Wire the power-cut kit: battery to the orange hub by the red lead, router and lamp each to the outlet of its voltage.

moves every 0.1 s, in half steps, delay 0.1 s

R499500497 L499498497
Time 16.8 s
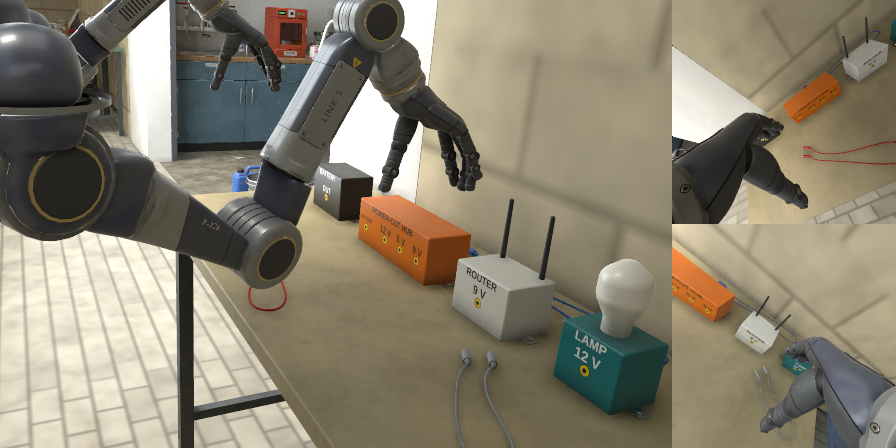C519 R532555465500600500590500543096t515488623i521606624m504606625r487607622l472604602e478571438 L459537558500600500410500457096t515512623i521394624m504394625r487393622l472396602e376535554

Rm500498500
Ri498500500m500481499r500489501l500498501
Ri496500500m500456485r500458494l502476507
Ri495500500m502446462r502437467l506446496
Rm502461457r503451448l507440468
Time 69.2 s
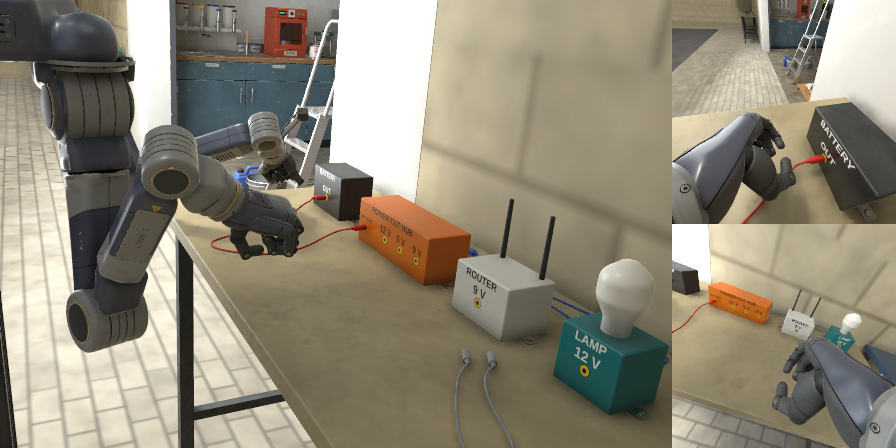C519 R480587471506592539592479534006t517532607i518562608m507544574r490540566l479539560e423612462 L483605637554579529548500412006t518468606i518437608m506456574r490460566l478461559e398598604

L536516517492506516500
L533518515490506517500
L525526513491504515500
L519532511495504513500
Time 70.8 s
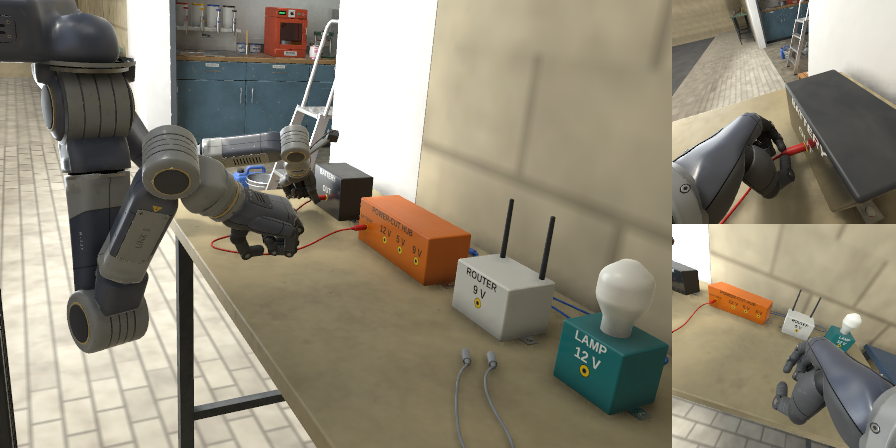C519 R480587471506592539592479534006t517532607i518562608m507544574r490540566l479539560e423612462 L493618642541589520543501410000t518464607i519444608m506456575r490460566l478461559e408591606

Lt500499498i500501498m500500499r500500499
Lt501497497i501503497m500500497r500500497l500500497
Lt501494498i501506498l501500497
Lt501496499i501504499m500500497r500500497
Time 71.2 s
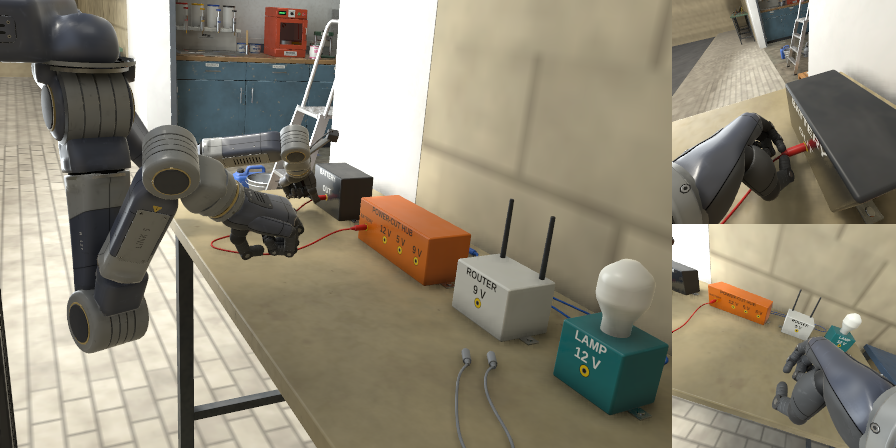C519 R480587471506592539592479534006t517532607i518562608m507544574r490540566l479539560e423612462 L493618642541589520543501410000t518464605i519445607m506456573r490460564l478461558e408591606

Lm500500497r500500497l501499498
L502498501m500500497r500500497l500500498
L506498501t500496499i500504498m500500497r500500497l500500498
L511498502t500495498i500505497m500500497r500500497l500500498
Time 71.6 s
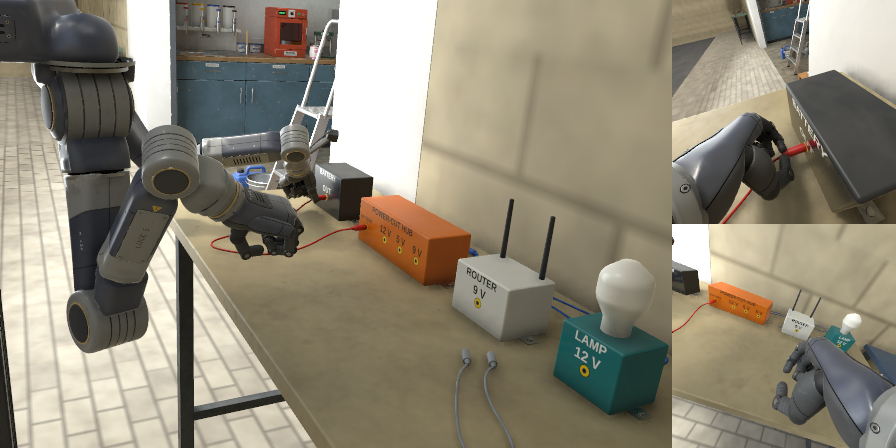C519 R480587471506592539592479534006t517532607i518562608m507544574r490540566l479539560e423612462 L493618642541589520544501410000t518464606i519446607m506456569r490460561l479460555e408591606

L514498504m500500497l500499498
L516496505t501495498m500500497r500499498l500499498
L517496506i501506498m500500497l500499498
Lr500499498
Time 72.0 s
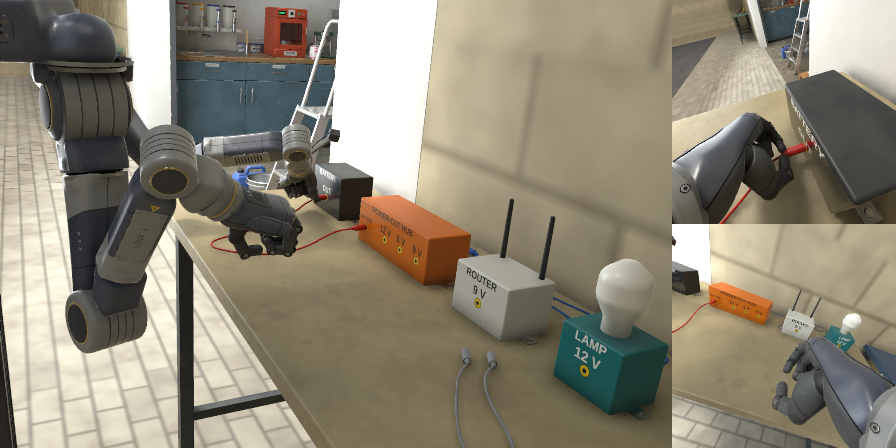C519 R480587471507592539592479534006t517532607i518562608m507544574r490540566l479539560e423612462 L493618642540589520544501410000t517463605i519445607m506456565r490459558l479459552e409591606

Lm500499498r499499499l500499499
hold
Lr500498499
L516498505
L510498503
L502500501
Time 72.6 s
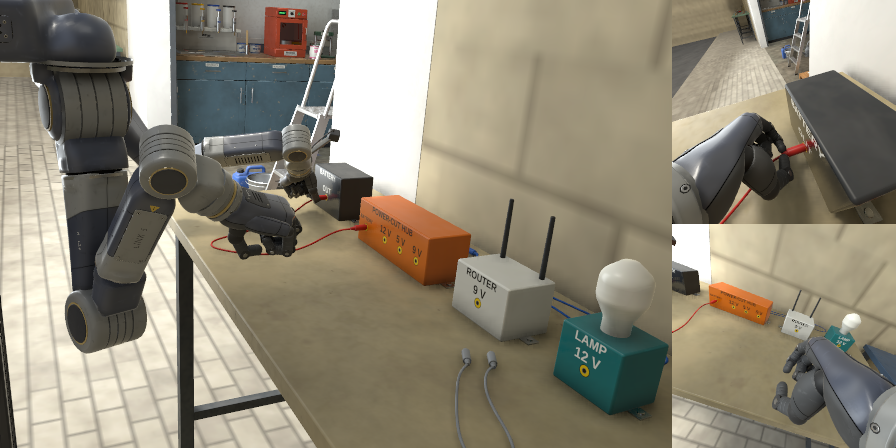C519 R480587471507592539592479534006t517532607i518562608m507544574r490540566l479539560e423612462 L493618642540589520544500410000t517463606i519445607m506455563r490457556l478458551e409591606

L498500499500502500500
L497500498
L497500498
hold
